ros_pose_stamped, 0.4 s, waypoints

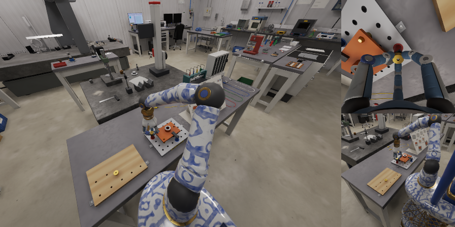R 449 -91 79, 0 -1 -100, 92 38 0, 19, tips 0 -17 145, 15 8 145, -15 9 145. Base. Camera 5 99 685, 57 -45 -68, -62 -79 0
pose: {position: {x: 0.4487, y: -0.0910, z: 0.0792}, orientation: {x: 0.556, y: 0.831, z: -0.002, w: 0.003}}
gripper: {position: 0.0188}
thumb: {thumb_x: 0.0000, thumb_y: -0.0173, thumb_z: 0.1452}
index: {index_x: 0.0152, index_y: 0.0082, index_z: 0.1453}
middle: {middle_x: -0.0152, middle_y: 0.0088, middle_z: 0.1451}
base: {forward: 0.0000, left: 0.0000, turn_left: 0.000}

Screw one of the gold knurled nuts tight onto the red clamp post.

pose: {position: {x: 0.4492, y: -0.0912, z: 0.0799}, orientation: {x: 0.865, y: 0.501, z: -0.003, w: 0.005}}
gripper: {position: 0.0041}
thumb: {thumb_x: 0.0000, thumb_y: 0.0033, thumb_z: 0.1334}
index: {index_x: -0.0128, index_y: -0.0065, index_z: 0.1262}
middle: {middle_x: 0.0114, middle_y: -0.0071, middle_z: 0.1265}
base: {forward: 0.0002, left: -0.0002, turn_left: 0.000}
